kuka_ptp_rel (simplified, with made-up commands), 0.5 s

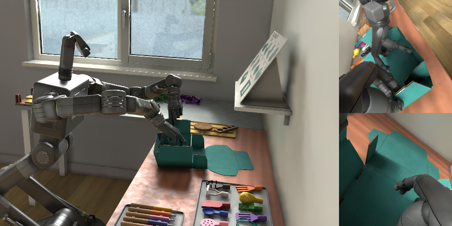R joints 113 16 -113 95 63 -60 93, 570 13 44, 0 11 -99, 100 0 0, 94, tips 15 -8 124, 23 101 125, 6 101 125, -10 40 66, -21 39 60. L joints 75 38 -44 86 92 -87 -48, 558 171 114, 13 -2 -99, -8 100 -3, 1, tips 14 -37 124, 23 -53 124, 3 -53 125, -10 -43 56, -22 -42 51. Torso joints 192. Base. Camera 729 -1595 731, -10 95 -30, 99 12 4

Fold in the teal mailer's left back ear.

R: GRIP(93.9)
L: GRIP(22.7)
L: SET_thumb({thumb_x 0.0, thumb_y 10.7, thumb_z 0.1})
L: SET_index({index_x 0.2, index_y -11.3, index_z 0.8})
L: SET_middle({middle_x 2.1, middle_y -13.1, middle_z 1.1})
L: SET_ring({ring_x 0.1, ring_y 1.4, ring_z 4.2})
L: SET_little({little_x -0.4, little_y 1.2, little_z 4.2})
